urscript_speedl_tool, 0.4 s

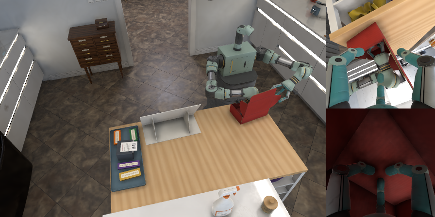R 546 1372 1203, 0 100 -1, 82 0 58, 25, tips 0 -22 128, 17 10 127, -17 10 128. L 739 1212 1229, -71 66 -26, 34 0 -94, 85, tips 0 50 146, 44 -26 147, -44 -25 146. Base. Camera 1370, -6 72 69, 100 8 0

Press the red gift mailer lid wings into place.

speedl(in_tool([0.000, 0.000, 0.000, 0.00, 0.00, 0.00]), a=5) # right
rq_move(188) # right
set_thumb([0.000, -0.004, 0.003]) # right
set_index([0.006, 0.002, 0.003]) # right
set_middle([-0.004, 0.001, 0.003]) # right
speedl(in_tool([0.006, -0.038, 0.001, -0.08, 0.06, -0.01]), a=5) # left
rq_move(101) # left
set_thumb([0.000, 0.000, 0.000]) # left
set_index([0.000, 0.000, 0.000]) # left
set_middle([0.000, 0.000, 0.000]) # left
set_base([0.000, 0.000, 0.000])
